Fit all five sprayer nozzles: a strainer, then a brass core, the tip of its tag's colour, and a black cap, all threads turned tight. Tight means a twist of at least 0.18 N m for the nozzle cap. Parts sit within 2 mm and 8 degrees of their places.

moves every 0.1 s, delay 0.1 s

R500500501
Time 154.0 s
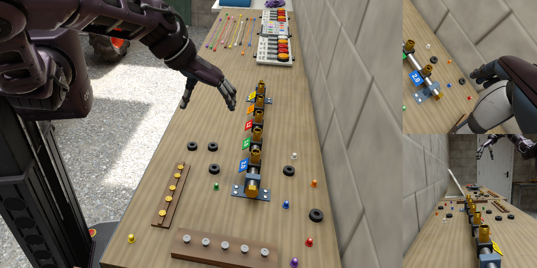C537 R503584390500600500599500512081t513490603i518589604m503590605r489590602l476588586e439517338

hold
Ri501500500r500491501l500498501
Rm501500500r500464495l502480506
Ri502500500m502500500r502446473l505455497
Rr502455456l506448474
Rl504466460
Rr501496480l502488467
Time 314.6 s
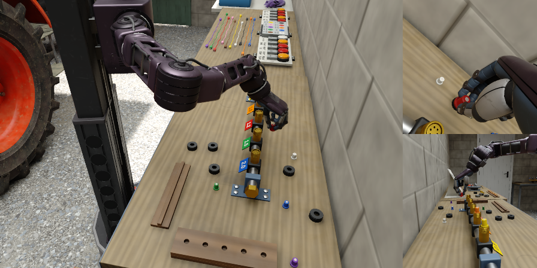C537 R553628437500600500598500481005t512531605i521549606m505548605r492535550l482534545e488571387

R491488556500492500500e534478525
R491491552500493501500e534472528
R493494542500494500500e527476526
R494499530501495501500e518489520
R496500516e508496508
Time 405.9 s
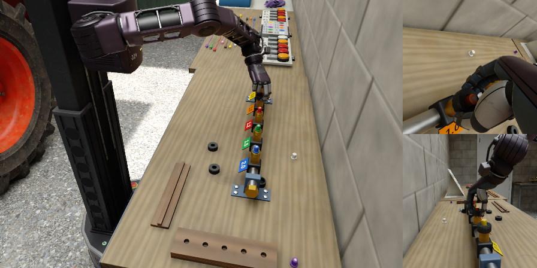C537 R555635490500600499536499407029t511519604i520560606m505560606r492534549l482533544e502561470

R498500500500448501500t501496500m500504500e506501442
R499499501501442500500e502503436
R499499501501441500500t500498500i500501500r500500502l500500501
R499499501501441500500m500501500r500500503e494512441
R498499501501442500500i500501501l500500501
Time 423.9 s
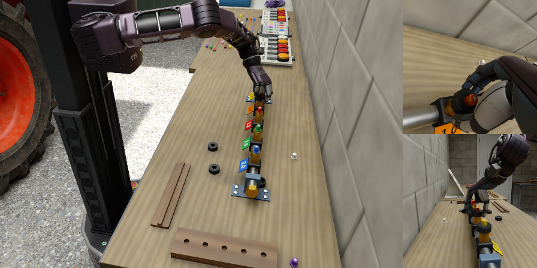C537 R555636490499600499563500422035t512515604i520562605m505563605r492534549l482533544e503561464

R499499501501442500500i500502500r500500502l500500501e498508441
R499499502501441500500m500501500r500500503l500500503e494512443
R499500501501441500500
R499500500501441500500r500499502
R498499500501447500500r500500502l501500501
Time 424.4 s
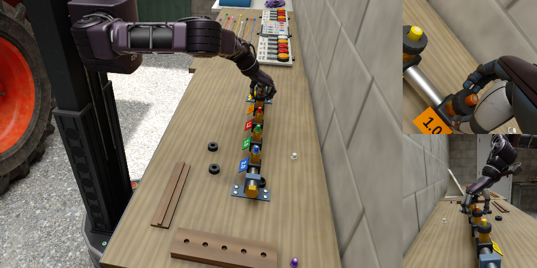C537 R555636490499600499599501510038t512514604i520565605m505565605r492534552l482533547e501564436

R499499501501455500500l501500501
R500499501501462499500r500500502l500500501
R501499501500465499500l500500501
R500499501500464499500r500500502l500500501
R499499502500463500500l500500501e497547494
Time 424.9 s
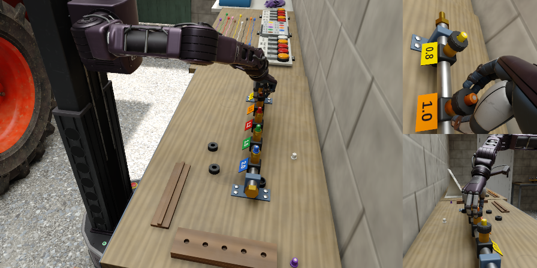C537 R555636490500600499568501574038t512514604i520565605m505565605r492533554l482533548e499566427

R499500501500465500500t500505500i499495500m500495500l500500502e498548501
R499501500500476500500
R499500501500488499500
R498498501500496499500t500504500i500496500m500495500
R499499501500502500500t500499500i500496500m500495500
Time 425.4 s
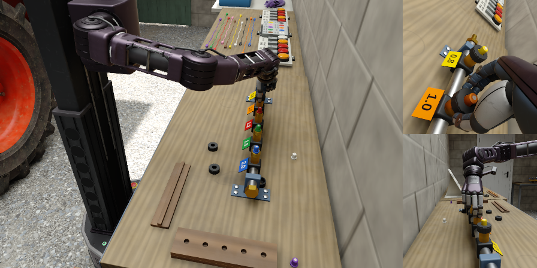C537 R555636490500600500533500594031t512517604i520561605m505560605r492534556l482533550e498581427

R499500501500516500500t501500500i500499500m500499500
R499500501499531500500t501505499i500498499m500498499r500500499l501500499
R498500500499540500500t501512498i500497499m500497498r500500497l501500498
R499500500500542500500t501513497i499496499m499495498
R499499501501543500500t501511498i499495499m499494498l501500498
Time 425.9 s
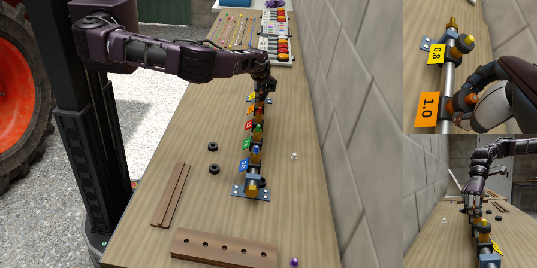C537 R555636490500600499568501573029t512519604i520560605m506560605r492534554l482533549e498575425

R499499501501546500500i499494499m499492498r500500498l500500498
R500499501500552500500r500500498
R500499501500558499500i499493499r500500498l500500498
R500499501500561499500m500493498r500500498l500500498e511506538
R499500501500561500500e512489550
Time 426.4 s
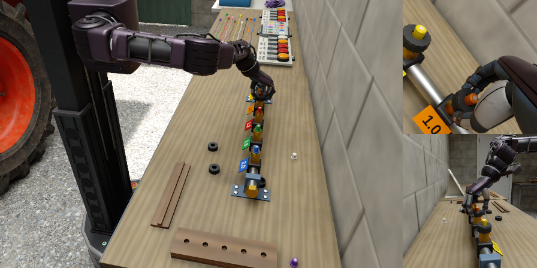C537 R555636490500600500600500496028t513519604i520559605m505559605r492533551l482533546e500574431

R499500501499560500500t501509498i499496499m500495498r500500498l500501498
R499500500499560500500t501511498i499495499m500494498r500501498
R498501500499560500500l500501498e496469579
R499499500499549499500t500506499i500497499m500497499l500500499e491479568
R499498501t499501500i500499500m500500501r500499501l500499501
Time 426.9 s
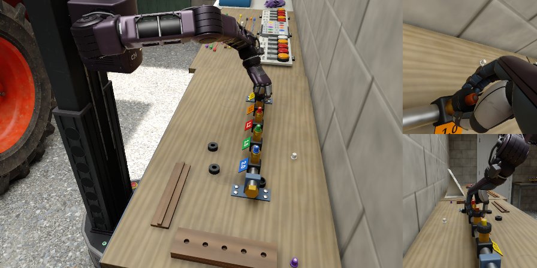C537 R555636490500600500548500412028t513519604i520559605m505559605r492534548l482534544e504564461

Rt500498500i500502500m500502500r500499501l500500501
Rt501495500i500504500m500503500l500500501
Ri500504500m500504500
R499500501500499500500t500497500m500503500
Ri500502500m500502500r500500503l500500501
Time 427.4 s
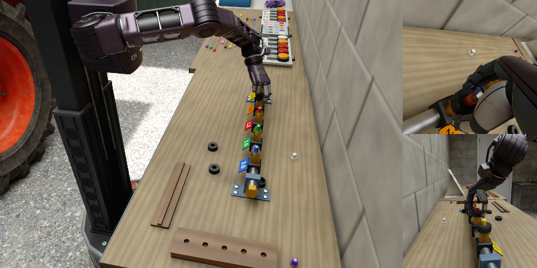C537 R555636490500600500536500407037t513514604i520563605m505563605r492533549l482534545e502562470

R499500501500497500500l500500502
R499500500500480500500l500500503e503495479
R499500500500459501500i500501500r500500502e505496454
R499499500501445501500r500501503l501499503e505504436
R499498500501442500500e501506437
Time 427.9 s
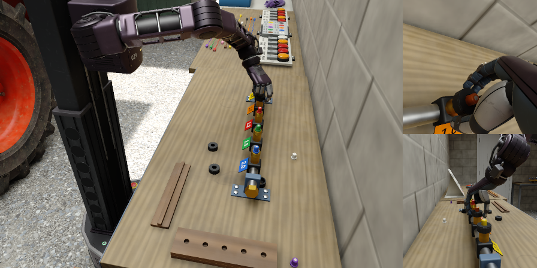C537 R555636490499600499567500426039t512513604i520565605m505565605r492533553l482534548e503561462

R499499500501442499500e496508440
R499499501501441499500l500500501
R499500501501441500500e491508453
R499499501500442500500e490508461
R499500500500449500500
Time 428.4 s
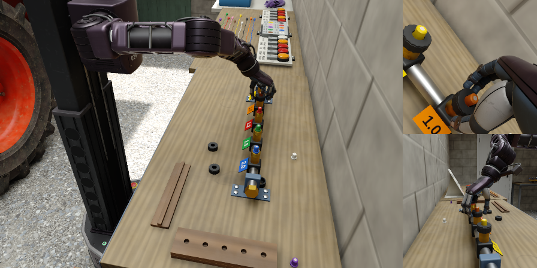C537 R555636490500600500599500517039t512513604i520565605m505565605r492534555l482533550e501564435

R499500500501458500500
R500499501501464500500
R501499501500465500500
R501499501500464500500
R500500501500463500500e498546498
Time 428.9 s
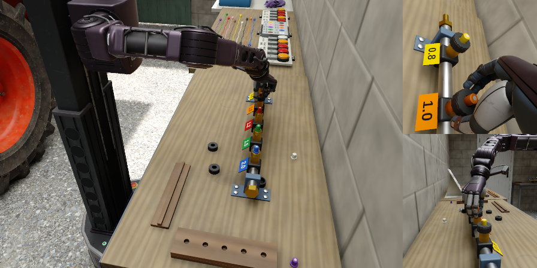C537 R555636490500600499564501576039t512513604i520565605m505565605r492534555l482533550e499567427

R499500501500469499500t500505500i500495500m500495500
R498501500500481499500e499525504
R498499502500491499500t500505500i500495500m500495500
R498500502500496500500t500504500i500495500m500495500
R499500501500506500500t500504500i500501500m500499500
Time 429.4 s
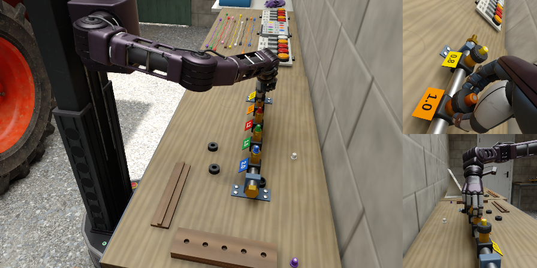C537 R555636490500600500532500595031t513517605i520561605m505560605r492534555l482533550e498582427

R500500500499522500500i500499499m500498499
R499500500499535500500t501508498i499497499m500497498r500500499l500500498
R498500501500540500500t502511497i499493499m500494498r500500497
R498500502500542500500l501500498
R499499502500543500500t502510498i499493499m500493498l501500498
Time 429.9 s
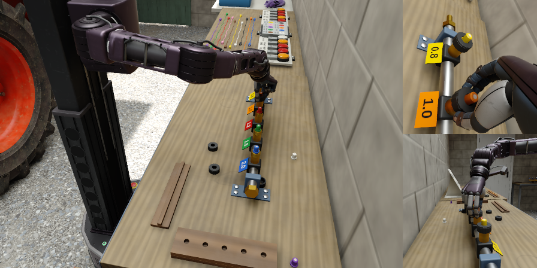C537 R555636489500600499571501571028t512520604i520560605m505560605r492534553l482533548e497576424

R499499502500548500500r499500498
R499499502501555500500t503510498r499500498l500500498
R499499502500559499500r500500498l500500498
R499499502500561499500e512495543
R499500502499561500500t503511498r500501498l500500498
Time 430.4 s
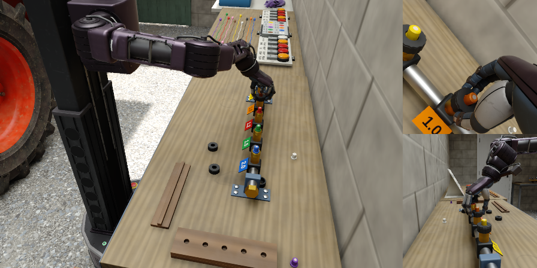C537 R555636490500600500599500490028t512519604i520560605m506559605r492534550l482533546e500575431

R499500502499561501500
R498501501499562501500e503464577
R499500500498561500500t504510498i500495499m499495499r500500499l500501499e494467584
R499498502499543499500t502505500i500498500m500498500e492485561
R500497503500518499500t502500500i500501500m500501500r500500501l500500501
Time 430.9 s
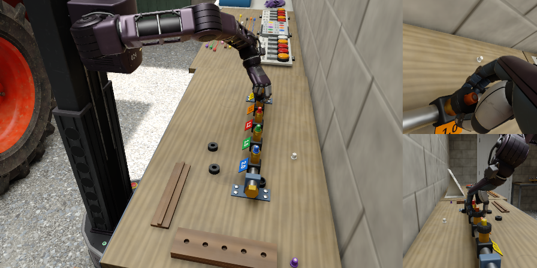C537 R555637490500600500543500410027t508519604i521559605m505558605r492535548l482534544e503563463

R500499500500489500500t504497501i499503500m500502500r500500501l500499501e501496490
R499500500500467501500t502495500i499504500m500504499e504494466
R498499500500454501500t501496500i499504500e505498450
R499499501500450500500e503504446
R499499501501450500500t501499500m500502500r500500502l501500501
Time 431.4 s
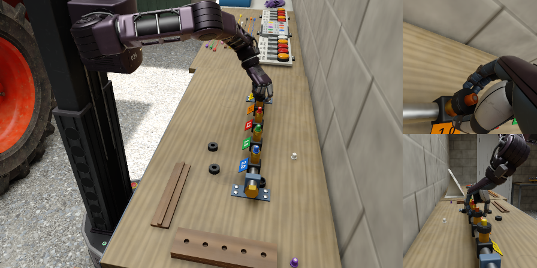C537 R555636490499600499574500433037t511514604i520564605m505564605r492535549l482533545e503561459

R499499501501451500500r500498503l501499502e496510448
R499499501501450500500l501500504e494515450
R499500500500450500500i501501500r500499503
R499500500500450500500t501500500
R499500501500450500500t501503500i500498500m500498500r500501503l500500502
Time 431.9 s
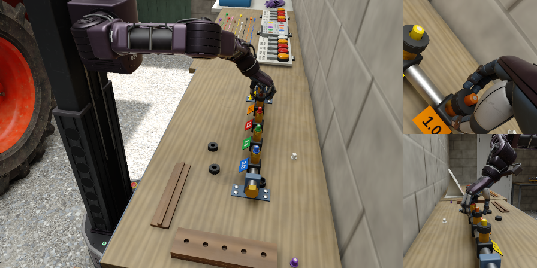C537 R555636490500600499599500512039t512514604i520565605m505565605r492533553l482533548e501565435

R500499501501463500500t501505500i500495500m500496500
R500499501501481500500t500505500i500495500m500496500e498495496
R500500501501494500500t500505500i500495500m500496500
R499500501500498500500t500504500i500495500m500496500
R499500501500514501500t500499500i500495500m500496500e501509500
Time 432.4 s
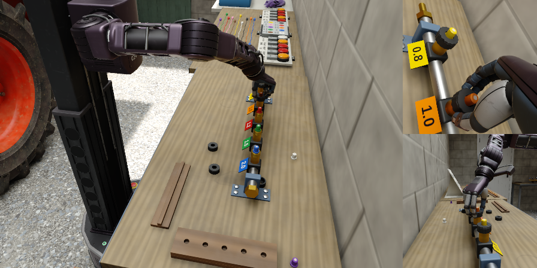C537 R555636490500600500585500553030t513518605i520560605m505561605r492534555l482533550e499564429

R499500501499536501500t500503500i500498500m500499500
R499500501500552500500t501508498i499497499m500497499r500500499l500500499
R500499500500556499500t501513497i499495498m500495498r500500497l500500498
R499499500500542498500i499493498l501500498
R499499500499521499500t503512497i499492498m499493498l501500498
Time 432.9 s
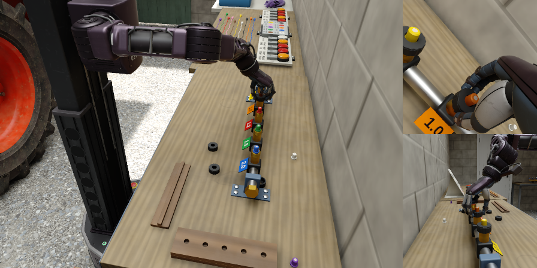C537 R555636490499600501599501489028t510519604i521559605m506561605r492534554l482533549e501568434

Rt506512498r500500498l501500498
Rt507512498r500500498
R499499500t508512498r500500498l500500498
R499499500500502500500t508517496i497491498m500492497r500500498l500500498
R499499500500506500500t509525492i497487497m500488496r500500498
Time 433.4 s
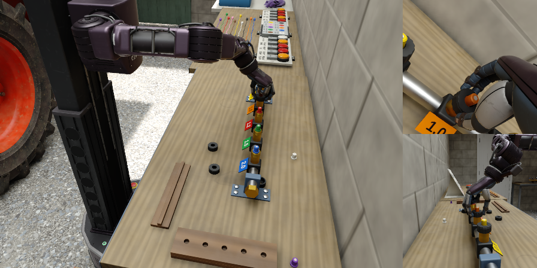C537 R555636490500600500598500479027t509520604i521558605m505560605r492534551l483533546e502569438

R499499500500512500500t509527491i497486496m500487495r500501498l500501499
R499499500499517500500l500501499e503496517
R499499500499521500500t510526491e503489523
R499499500500523500500r499501499l500501499e503489525
R499499500500523500500
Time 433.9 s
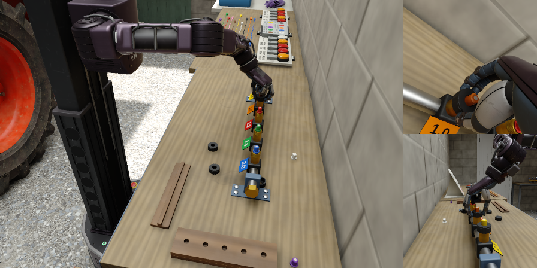C537 R555636490500600500590500456026t509520604i522557605m506559605r492534549l482534544e503567444

R499499500500522500500
R499499500500519500500t512527490r500501499l500501499e501501518
R499499500499512500500
Rt515527490m498486495r500501499
R498499499500502500500
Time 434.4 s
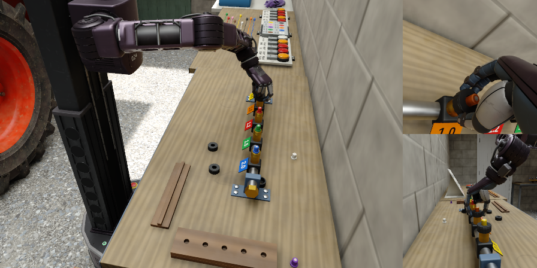C537 R555636490500600500574500432025t507521604i522557605m506560605r492536547l482535543e504567452

Rt517527490i496486495
hold
hold
R499499500500505500500e500497507
R499499500500511500500e499492514
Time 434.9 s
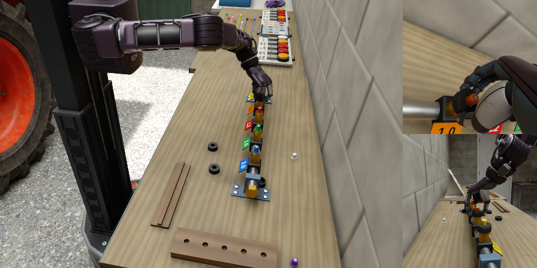C537 R555636490500600500573500432025t508521604i522557605m505559605r492536547l482535543e504567453

R499499500500515500500t517527489m500487495e499492519
R499499500499516500500e498494520
R499499500499512500500
hold
hold
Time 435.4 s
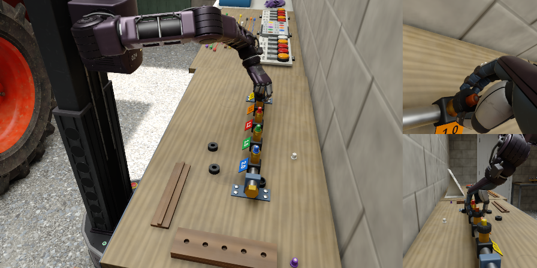C537 R555636490500600500558500419025t509521604i522557605m506560605r492536547l482535543e504564460

Rt512525491m499487495
R498499499t508512498i498494499m499494499
Rt500499500i500501500m500501500
Rt501497500i500503500m500503500
Rt501496500i500505500m500504500
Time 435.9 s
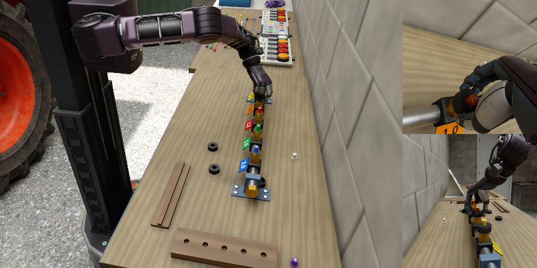C537 R555636490500600500558500418028t507519604i523558605m506561605r492536547l482535543e504564460

Rt503491500i500508500m500509500r500500501l500499501
Rt503492500i498508500m500505500r500498505l500498504
Rt503496500i498505500m500502500r500499504l500499503
Rl501498503
R499499501i499500500r500498503l501498503
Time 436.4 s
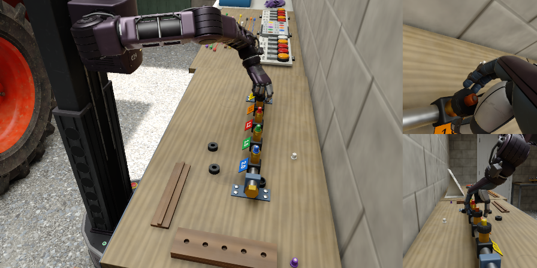C537 R555636490500600500557500418043t512511604i521567605m506567605r492535551l482533546e504564460

R499498501t501499500i499501500m500501500r500498503
R499493501500497500500l500500501
R499486500500493500500l500501501
R497480499500488500500r500501501
R495477497500483500500l500500501e498484474
R490479491501481500500r500501501l500500501e497482467
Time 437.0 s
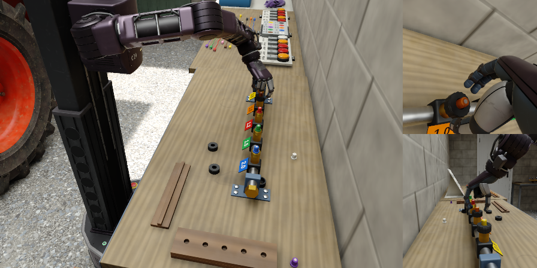C537 R555631490500600499566500425045t512510604i520568605m506568605r492533554l482533549e503560458

R483483484501481499500e493474465
R476489477500481500500r500500501e489470464
R470493473500481500500e486474459
R468497471500482501500
R467501470500482501500
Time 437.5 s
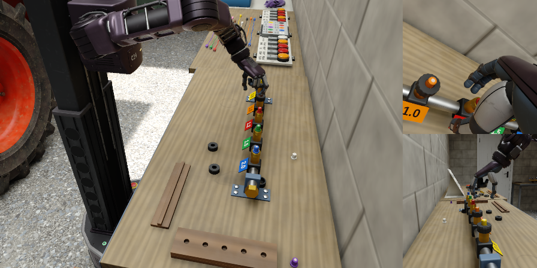C537 R545624480501600500587499451045t512510604i520568605m506568605r492534555l482532550e499548440

R467505471500481500500
R467507471500481500500
R468510472500481501500
R468513472499481501500e475519448
R470517473500481501500e471531445
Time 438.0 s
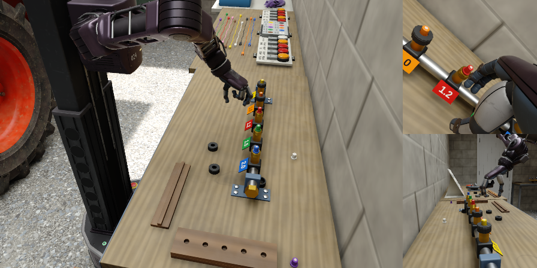C537 R528627465500600500598500482045t512510604i520568605m506568605r492534555l482532550e489546417

R471520473500481500500e466538447
R473524476500481500500e464537454
R475527479500482500500e462538460
R480528483500482500500e464537469
R484528486500482500500e468532477
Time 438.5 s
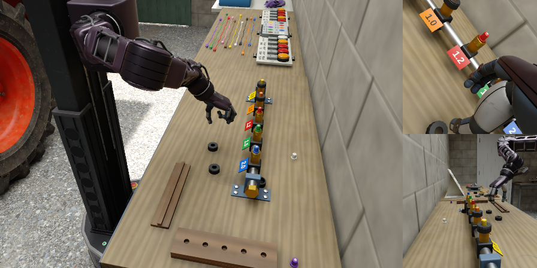C537 R515639453500600500599500514045t512510604i520568605m506568605r492534555l482532550e472563393

R490524490499483500500
R494519495500486500500e485514492
R497511498500491500500e491510496
hold
hold
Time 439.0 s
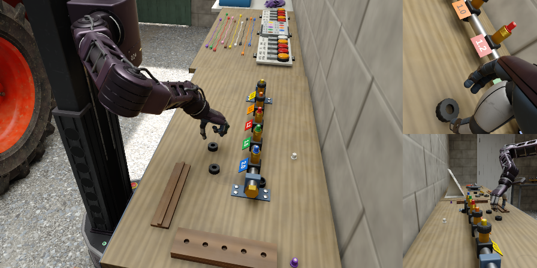C537 R511649449500600500593500537045t512510604i520568605m506568605r492534555l482532550e462574386

hold
hold
R500509502t500503500i500499500m500499500
R500517502t501507500i500497500m500497500r500500499l500501499
R500522501t500503500i500499500m500499500r500501500l501500500
R500521501t500507500i500496500m500496500r500500499l500500499
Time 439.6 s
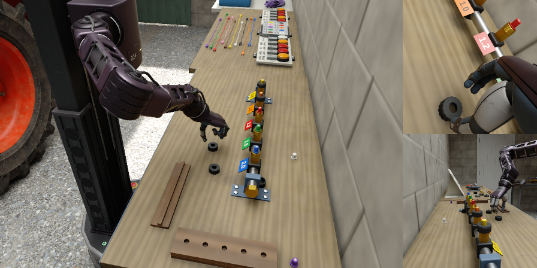C537 R511652449500600500593500537042t513513604i520567605m506567605r492534555l482533550e462576387

R499517501t500498500i501500500m499500500r500500501l500500501
R500511501i500501500
R500506501i500501500m500502500
R500504501
hold
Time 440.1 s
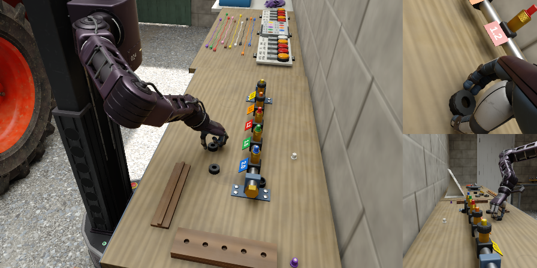C537 R511659449500600500593500537040t513513604i520566605m505566605r492534556l482533550e463582388

hold
hold
Rt500505500i500495500m500495500
hold
Ri500495500m500495500
Rt500504500i500495500m500495500
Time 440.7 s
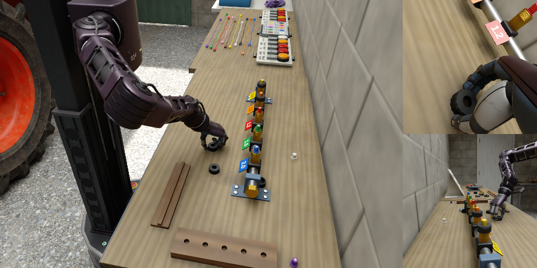C537 R511660449500600500593500537035t513516604i520562605m505563605r492534556l482533550e463582388

Rt500503500i500495500m500495500
Rt500499500i500495500m500495500
Rt500503499i500499499m500499499r500500499
Rt501509499i499498499m500498499r500500498l501500498
Rt501512498r500500497
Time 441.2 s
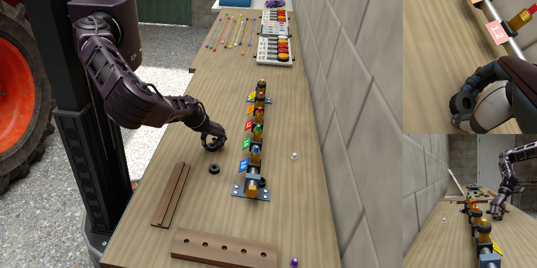C537 R511660449500600500593500537030t513516604i520557605m505558606r492534556l482533550e463582388

Ri499497500m500497499
Rt500509498i500495499m500495498r500500498l501500498
Rt500508499r500500498
Rr500500498l500500498
R500498501
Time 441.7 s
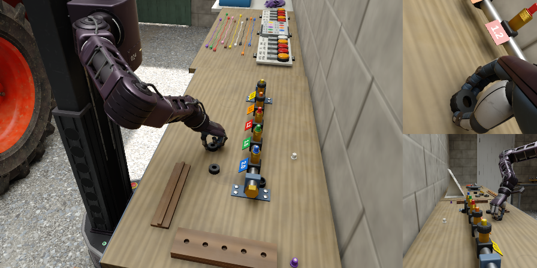C537 R511660449500600500593500537028t513519604i520559605m505559605r492534552l483533547e463582388

R500489501500497500500m500496499r500500498l500500498
R502479502500495500500
R508467505500492500500
R515460508500491500500t501509498r500501498l500501498
R524457511500490500500e512466507
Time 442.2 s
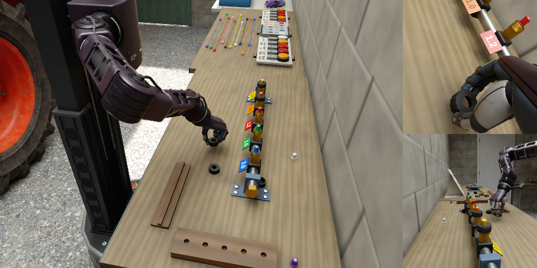C537 R512653449500600500591500542028t513518605i520558605m505559605r492533550l482533545e463576387

R531458513499490500500e517468512
R535461515499490500500e521471517
R537463517500490500500r499501499l500501499e522470520
R539466518501490500500e522479521
R540469518500490500500e522485522
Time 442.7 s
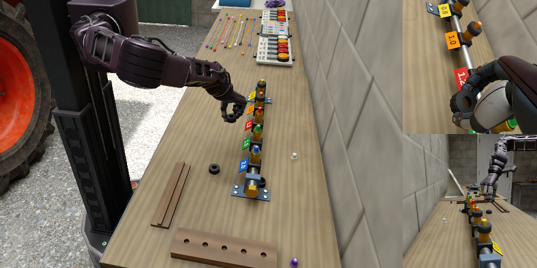C537 R527633455500600500582500557028t513518604i520558605m505559605r492534548l482534543e472560393

R540474518500490500500
R538479517500490500500
R531488514500491500500
R522495511500493500500
R511499506500496499500
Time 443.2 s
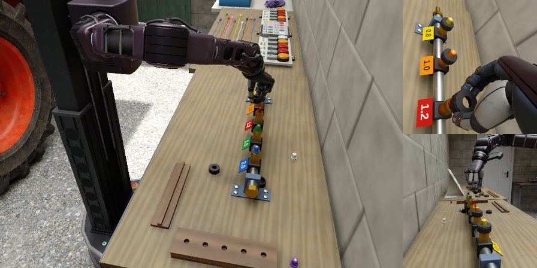C537 R547621463499600500571501570028t513518604i520558605m505559605r491535547l482535543e483557404

hold
hold
hold
hold
R499507502
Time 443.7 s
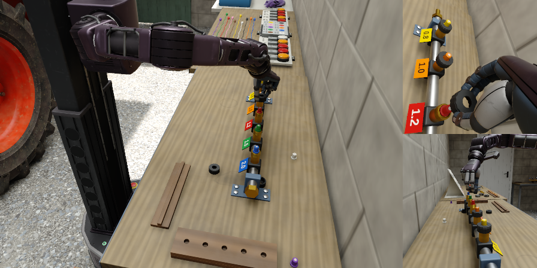C537 R550621464500600500569500573028t513518604i520558605m505559605r491535547l482535543e485559406

R499514502
R499519501
R500518501500500500500
R499519501
R499518501e503508502
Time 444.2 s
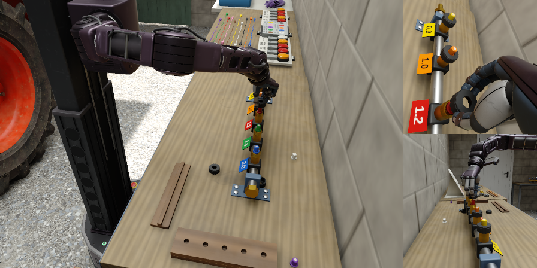C537 R550627464500600500569500573028t513518604i520558605m505559605r491535547l482535543e486563406

R499514501e502504502
R499509502
R499506502
R499504501
hold
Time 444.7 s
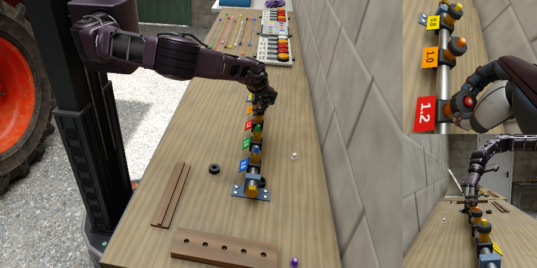C537 R550634464500600500569500573028t513518604i520558605m505559605r491535547l482535543e487565407

hold
hold
hold
R499500501500513500500t502510498i499495499m500495499r500501499e501493502
R498500501500526501500t502511498i499494499m500494499e500493501
R498500501500533500500e500499500
